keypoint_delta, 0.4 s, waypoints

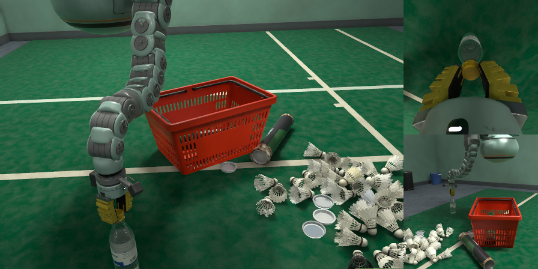R -227 559 672, -1 100 -1, -47 -1 -88, 27. Camera 783, -1 46 89, 100 3 0

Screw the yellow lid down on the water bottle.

R500506502495499479507500527
